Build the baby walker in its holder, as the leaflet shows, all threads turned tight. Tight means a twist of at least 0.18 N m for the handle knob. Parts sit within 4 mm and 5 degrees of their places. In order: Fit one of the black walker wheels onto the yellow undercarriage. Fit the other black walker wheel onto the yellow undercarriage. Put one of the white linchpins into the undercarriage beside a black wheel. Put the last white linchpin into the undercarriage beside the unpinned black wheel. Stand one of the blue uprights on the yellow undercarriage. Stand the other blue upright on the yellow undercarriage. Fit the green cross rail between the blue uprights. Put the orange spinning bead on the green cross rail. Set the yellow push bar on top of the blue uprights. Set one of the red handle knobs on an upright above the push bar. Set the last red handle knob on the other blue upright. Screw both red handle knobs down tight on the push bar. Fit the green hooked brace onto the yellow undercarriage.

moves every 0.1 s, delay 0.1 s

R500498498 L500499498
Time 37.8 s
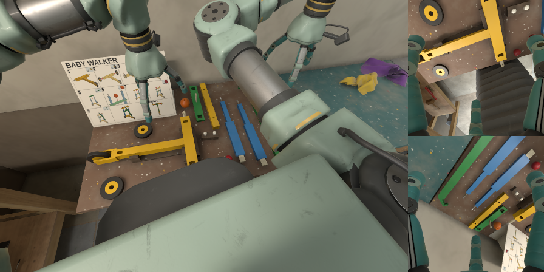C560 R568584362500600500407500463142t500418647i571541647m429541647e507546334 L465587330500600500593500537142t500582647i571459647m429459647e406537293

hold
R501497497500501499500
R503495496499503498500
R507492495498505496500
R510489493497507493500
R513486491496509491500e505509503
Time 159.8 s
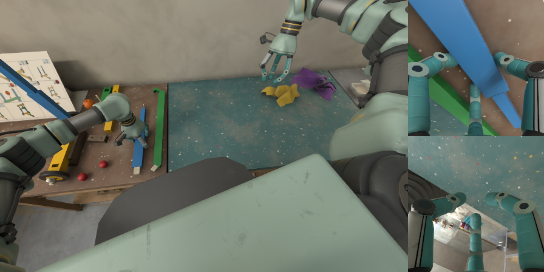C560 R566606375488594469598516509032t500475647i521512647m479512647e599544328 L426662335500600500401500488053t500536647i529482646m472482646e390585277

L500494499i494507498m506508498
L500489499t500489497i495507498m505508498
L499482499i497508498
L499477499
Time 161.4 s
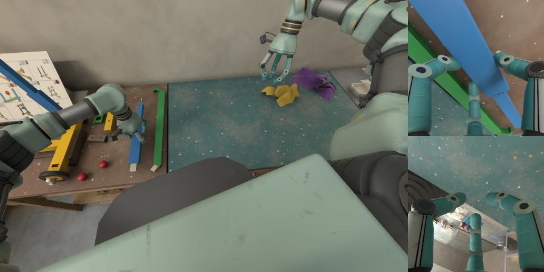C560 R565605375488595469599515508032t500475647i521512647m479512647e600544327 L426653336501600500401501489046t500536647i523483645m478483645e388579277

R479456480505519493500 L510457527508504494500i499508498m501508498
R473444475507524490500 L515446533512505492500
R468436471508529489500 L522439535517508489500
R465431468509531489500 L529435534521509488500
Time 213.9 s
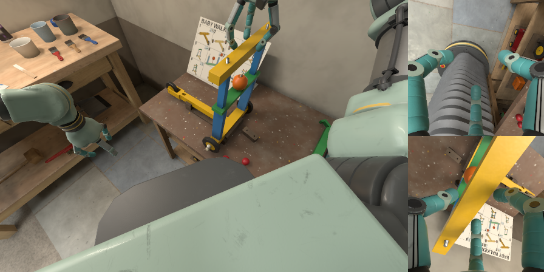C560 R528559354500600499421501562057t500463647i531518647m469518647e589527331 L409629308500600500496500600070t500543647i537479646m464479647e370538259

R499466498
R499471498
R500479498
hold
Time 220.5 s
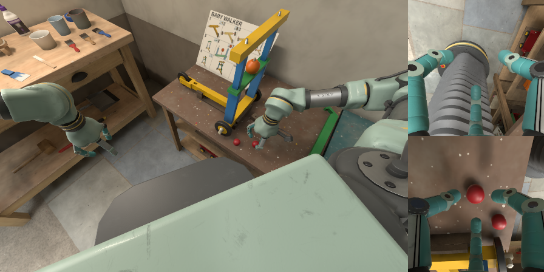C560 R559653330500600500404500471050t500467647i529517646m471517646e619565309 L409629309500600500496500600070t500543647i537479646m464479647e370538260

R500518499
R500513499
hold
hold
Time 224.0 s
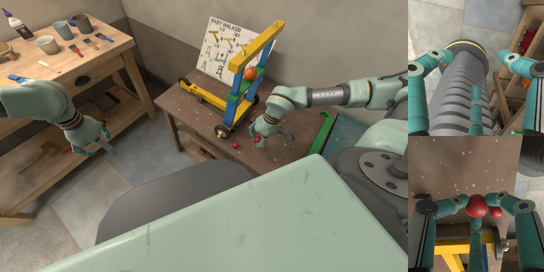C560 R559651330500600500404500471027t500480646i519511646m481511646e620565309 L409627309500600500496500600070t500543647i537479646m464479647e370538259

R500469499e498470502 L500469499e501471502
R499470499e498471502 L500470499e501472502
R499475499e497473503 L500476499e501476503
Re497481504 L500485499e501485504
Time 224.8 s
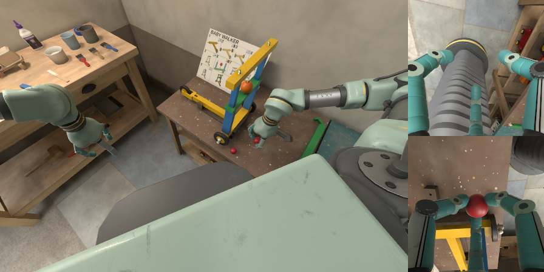C560 R559653330501600500404500471027t500480646i519511646m481511646e619564309 L409630309500600500496500600070t500543647i537479646m464479647e370538260

hold
hold
R502493502500499500500
R504487508
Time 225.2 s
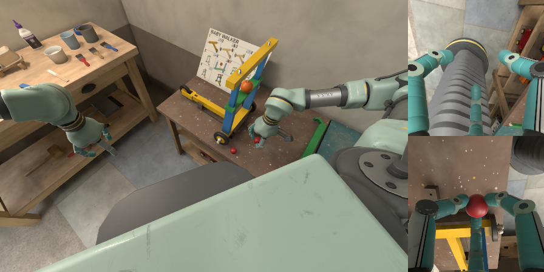C560 R559652330500600500404500471027t500480646i519511646m481511646e619564309 L409629309500600500496500600070t500543647i537479646m464479647e370538260

R509477517500498499500
R512468524500497498500
R516456533500496498500t500508497i490492495m508495497
R519445539499495498500
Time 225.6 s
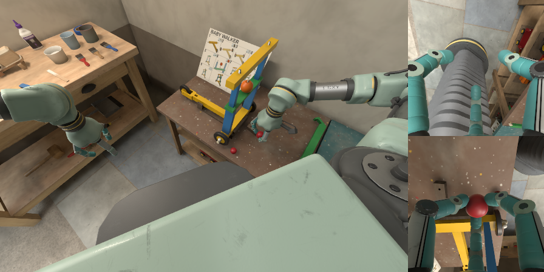C560 R562646336502600500405501469027t500480646i519511646m481511646e620562308 L409629309500600500496500600070t500543647i537479646m464479647e370538259

R519437542499495498500
R517432543499494498500
R514429541499493498500
R511426540499491498500
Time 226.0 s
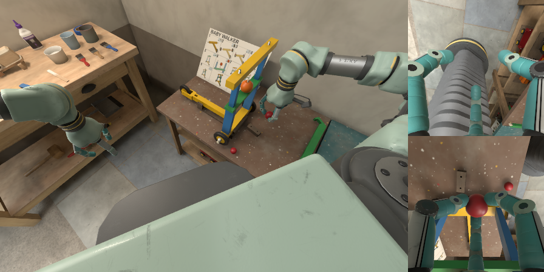C560 R568626350504600499407503464027t500480646i520511646m481511646e621556307 L409629309500600500496500600070t500543647i537479646m464479647e370538259

R508424537499490499500e485475517
R505423536500489499500
R501422534500489500500
R497422534501488500500
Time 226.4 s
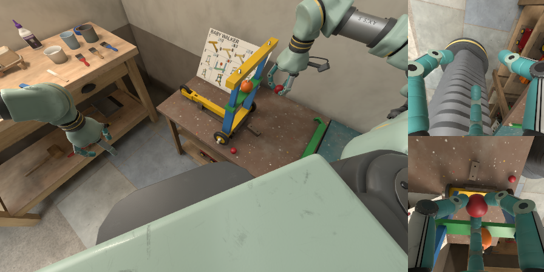C560 R571603362504600499411503454027t500480646i520511646m481511646e618549311 L409629309500600500496500600070t500543647i537479646m464479647e370538259

R492423535501487501500
R489427537501486501500
R484437542501485501500
R481448545501485502500
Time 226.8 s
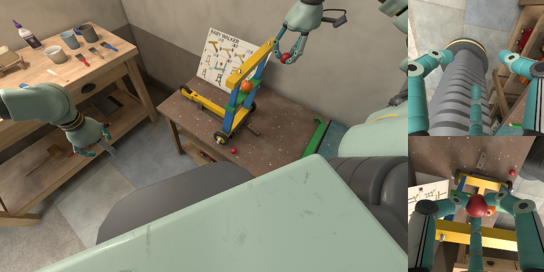C560 R569579374503600500419502442027t500480646i520511646m481511646e610538318 L409629309500600500496500600070t500543647i537479646m464479647e370538259

R479467546501486502500
R480483543502488502500
R483499536502491501500
R488508527502494500500
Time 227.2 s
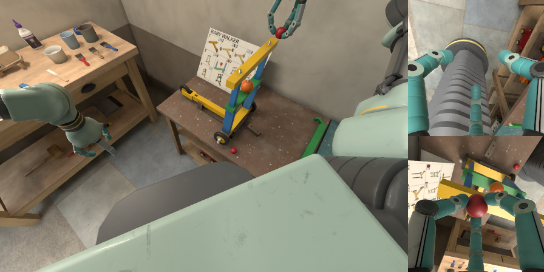C560 R563569389500600500429501430027t500480646i520511646m481511646e596528327 L409629309500600500496500600070t500543647i537479646m464479647e370538259

R493511516
R497510507501498500500
hold
R500502499
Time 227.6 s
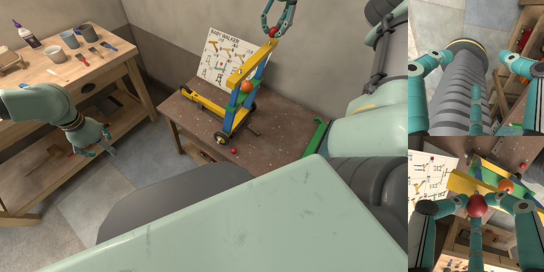C560 R560572395500600501432501427027t500480646i520511646m481511646e589529331 L409629308500600500496500600070t500543647i537479646m464479647e370538259

hold
L499499499
hold
hold
hold
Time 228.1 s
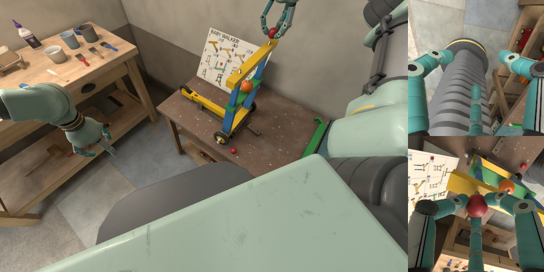C560 R560573395500600502432501427027t500480646i520511646m481511646e589530331 L409629308500600500496500600070t500543647i537479646m464479647e370538259

hold
R500498497
hold
hold
hold
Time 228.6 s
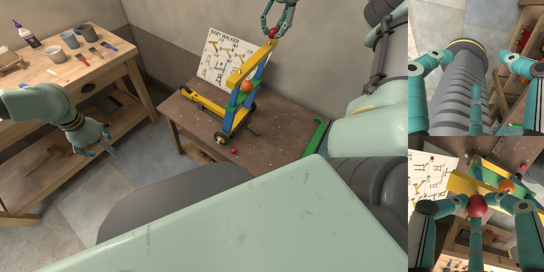C560 R560573395500600502432501427027t500480646i520511646m481511646e589530331 L409629308500600500496500600070t500543647i537479646m464479647e370538259

R499500497
R499502498
R498505498
R498507498
R498508498
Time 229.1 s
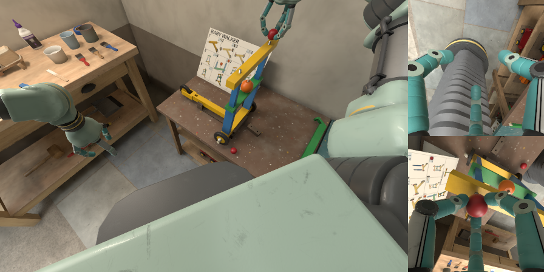C560 R560574395500600502432501427027t500480646i520511646m481511646e589530331 L409629308500600500496500600070t500543647i537479646m464479647e370538259

R499509498
R499508498
R500506498
hold
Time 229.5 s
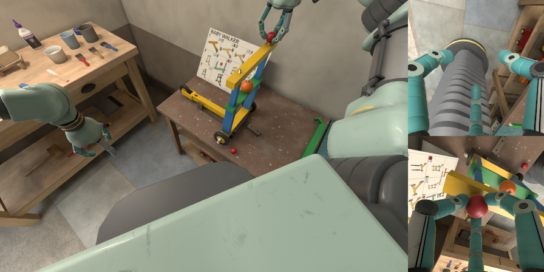C560 R560576395500600502432502427026t500480646i520510646m481510646e590532331 L409629309500600500496500600070t500543647i537479646m464479647e370538259

hold
hold
R500502500
R501500499
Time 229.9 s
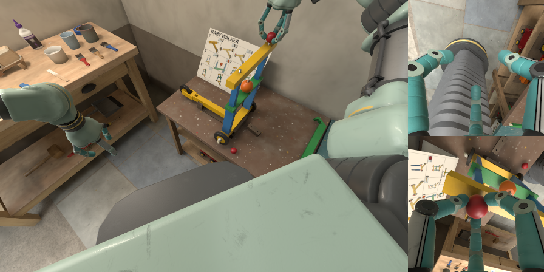C560 R560577395500600502432502427026t500480646i519510646m482510646e590532332 L409629309500600500496500600070t500543647i537479646m464479647e370538260

R501497499
R501494498i490494496m507495497
R501491498
R501488498
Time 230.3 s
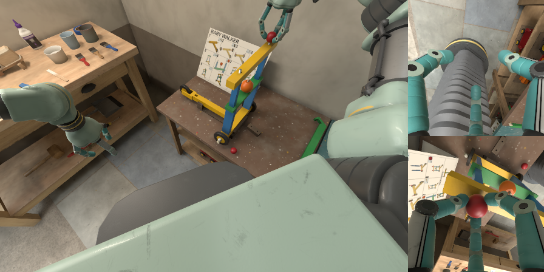C560 R560576395500600502432501427026t500480646i519511646m481510646e590532331 L409629309500600500496500600070t500543647i537479646m464479647e370538259

R500488497
R500490497
hold
hold
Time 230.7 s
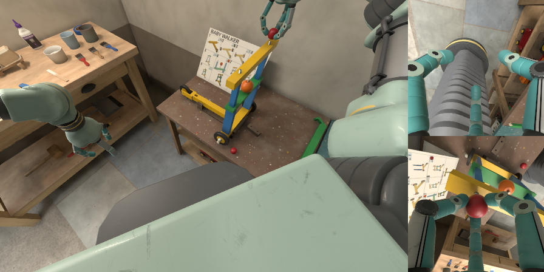C560 R560573395500600502432501427026t500480646i519511646m481510646e589530331 L409629308500600500496500600070t500543647i537479646m464479647e370538259

hold
Rt501509496i491492495
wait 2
R500500498
R500502498
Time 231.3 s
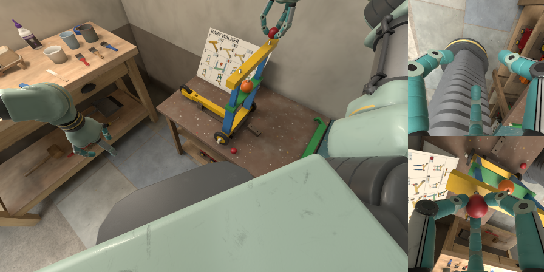C560 R560573395500600502432501427026t500480646i519511646m481510646e589530331 L409629308500600500496500600070t500543647i537479646m464479647e370538259

R500505499
R500507499
R500508499
R500509499
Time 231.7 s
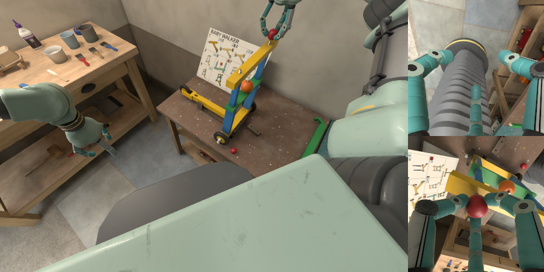C560 R560574395500600502432501427026t500480646i519511646m481510646e590531331 L409629308500600500496500600070t500543647i537479646m464479647e370538259

R500508498
R500506498
hold
hold
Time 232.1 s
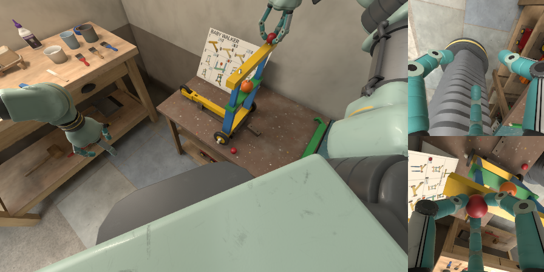C560 R561577395500600502432501427026t500480646i519511646m481510646e590532331 L409629308500600500496500600070t500543647i537479646m464479647e370538259

hold
Rt500506497i494494497m506497497
Rt500502499i498498499m502499499
Rt500499500i501500500m499500500
Rt500498500i502501500m498501500
Rt500497500i503501500m497502500
Rt500496500i503502500m496502500
Rt500490500i507504500m493505500
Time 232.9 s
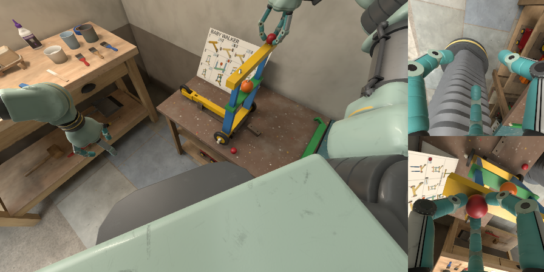C560 R561578395500600502432501427032t500477646i521512646m479511646e590533331 L409629309500600500496500600070t500543647i537479646m464479647e370538259

R499498498
hold
hold
Ri501501501
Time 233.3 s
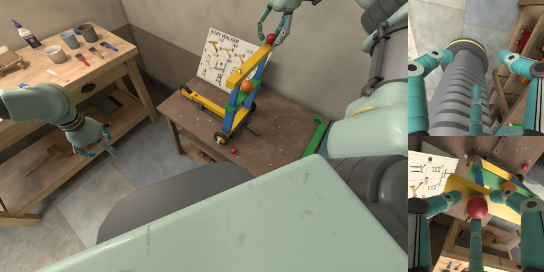C560 R561578395500600502432501427048t500468646i528515646m472516647e590533331 L409629308500600500496500600070t500543647i537479646m464479647e370538259

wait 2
R500495498
R500490498
R500482498
R501477496
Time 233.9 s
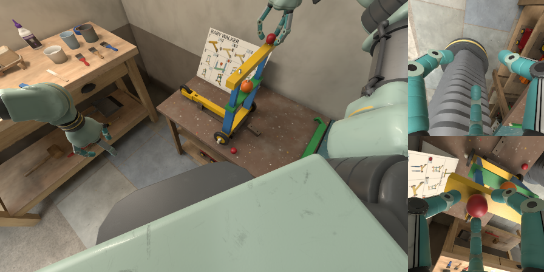C560 R561576395500600502432501427050t500467646i529516647m472516647e590532331 L409629308500600500496500600070t500543647i537479646m464479647e370538259

R504475490498499501500
R509479482496497502500
R517489471492495503500
R524501461490493504500
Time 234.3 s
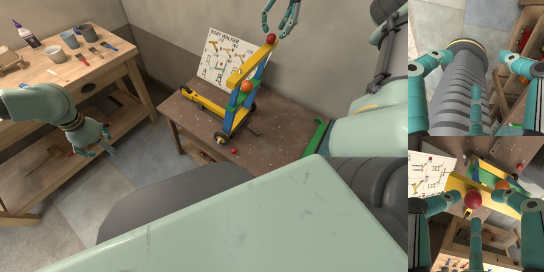C560 R562570392499600499433499426050t500467646i529516647m472516647e590528330 L409629308500600500496500600070t500543647i537479646m464479647e370538259

R532517451487491505500
R536529444485489506500
R538539442485488507500
R538545443486487507500
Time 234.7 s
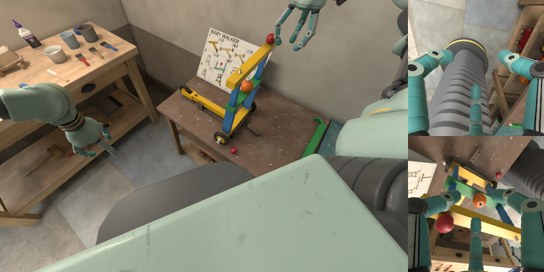C560 R572575377495599485441485420050t500467646i529516647m472516647e602530323 L409629309500600500496500600070t500543647i537479646m464479647e370538259

R536552446489487507500
R533557451491487506500
R526563458494487505500
R518568465497486505500
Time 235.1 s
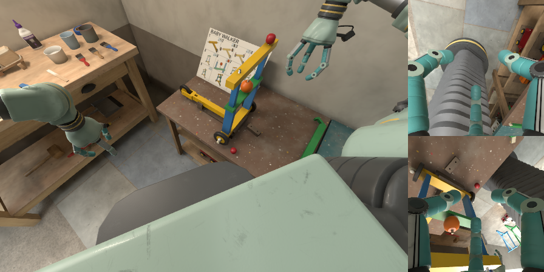C560 R583592361490596472455471416050t500467646i529516647m472516647e616541313 L409629309500600500496500600070t500543647i537479646m464479647e369538259

R506572473500486504500
R495574478503486504500
R482574483506486502500
R471572485509486502500
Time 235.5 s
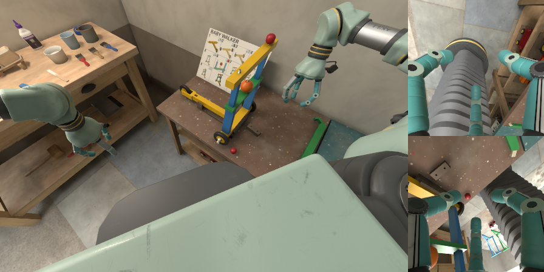C560 R585616352491595470470469410050t500467646i529516647m472516647e622550307 L409629309500600500496500600070t500543647i537479646m464479647e369538259

R461569486512485501500e492513511
R453565485514485500500
R446560482515485499500
R441557478515486499500
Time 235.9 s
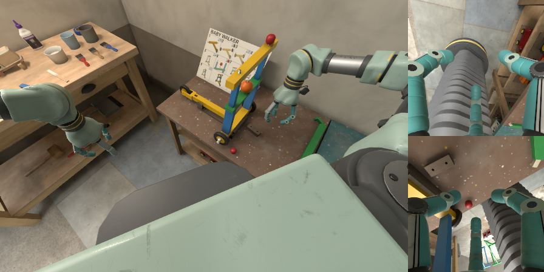C560 R574639348495598481486480403050t500467646i529516647m472516647e620555308 L409629309500600500496500600070t500543647i537479646m464479647e369538259

R438553474514488499500
R438550472512490499500
R439546471509493499500
R444544471507495499500
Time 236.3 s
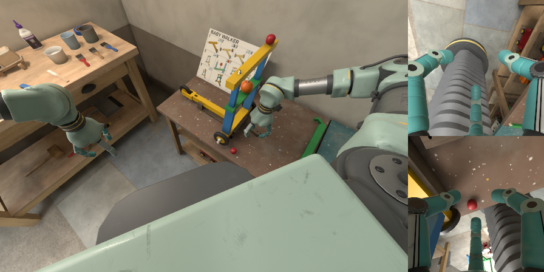C560 R555657341499600494499494400050t500467646i529516647m472516647e613562317 L409630309500600500496500600070t500543647i537479646m464479647e370538259

R453538474505497500500e460530526
R463532479503498500500
R476523486
R486516491501499500500
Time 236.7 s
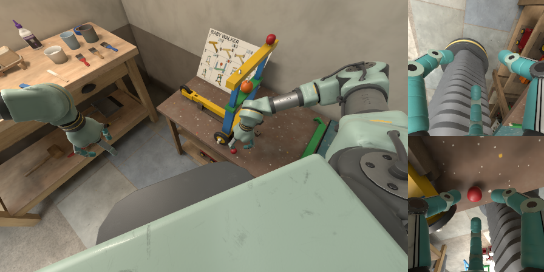C560 R540669334500600499503499400050t500467646i529516647m472516647e601572325 L409629309500600500496500600070t500543647i537479646m464479647e370538259

R494509496
hold
hold
R500499499
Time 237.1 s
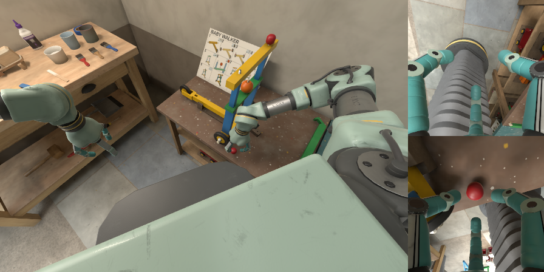C560 R538673332500600500503500400050t500467646i529516647m472516647e597575327 L409629309500600500496500600070t500543647i537479646m464479647e370538259

hold
hold
hold
hold
R501499500
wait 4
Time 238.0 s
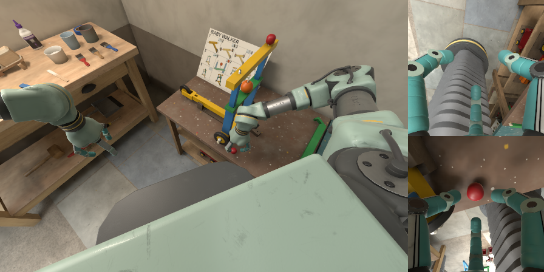C560 R538673333500600500503500400050t500467646i529516647m472516647e597576327 L409629309500600500496500600070t500543647i537479646m464479647e370538259

R500501499
R500506499
R499513499
R499520500
R500523500
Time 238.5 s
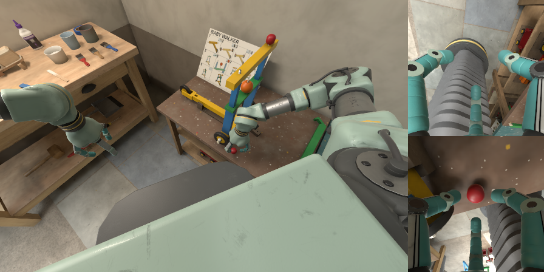C560 R538676333500600500503500400050t500467646i529516647m472516647e596577327 L409629309500600500496500600070t500543647i537479646m464479647e370538259

R500522500
R500518499
R500512499
R500507498
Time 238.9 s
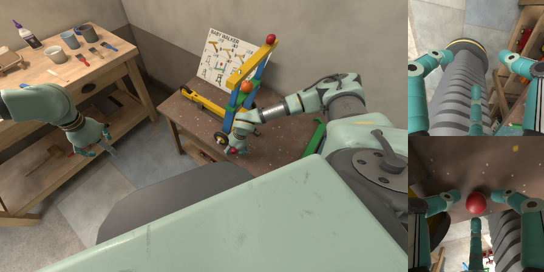C560 R538683333500600500503500400050t500467646i529516647m472516647e594581327 L409629309500600500496500600070t500543647i537479646m464479647e370538259

R500502499
hold
hold
Rt500503501i496498500m504498500
Rt500511501i489494500m510494500
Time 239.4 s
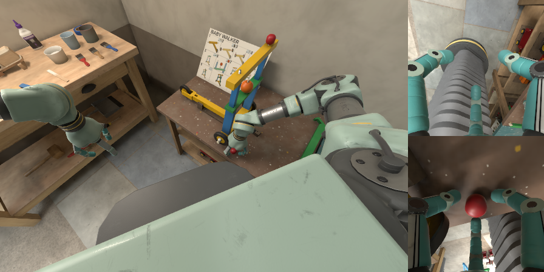C560 R538684333500600500503500400049t500467646i529516647m472516647e594582326 L409629309500600500496500600070t500543647i537479646m464479647e370538259

Rt500511500i489494499m510494500
Rt500513500i489494500m511494500
Rt500504499i496498499m504498499
Rt500505497i493496496m507496496
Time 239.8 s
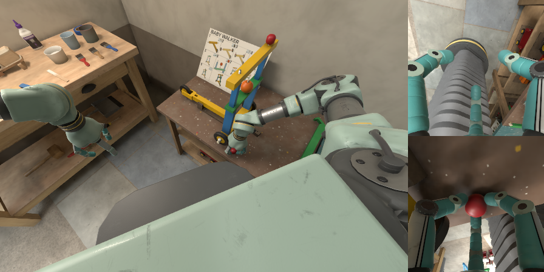C560 R538684333500600500503500400028t500479647i519511648m481511648e594582326 L409629309500600500496500600070t500543647i537479646m464479647e370538259

Rt500508495i488493493m511494493
Rm510494494
Rt500507497i490494495m510495495
R500495499m510495496
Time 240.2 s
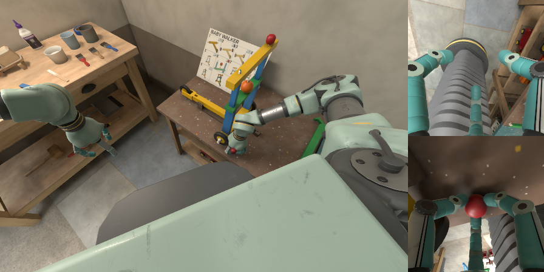C560 R538684333500600500503500400026t500479646i518510646m481511646e594582326 L409629309500600500496500600070t500543647i537479646m464479647e370538259

R500490499
R500482499
R500477499
R500477499
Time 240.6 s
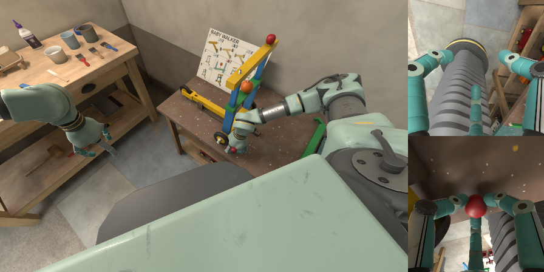C560 R538681333500600500503500400026t500479646i518510646m481511646e594581326 L409629309500600500496500600070t500543647i537479646m464479647e370538259

R500481499
R500488498
hold
hold
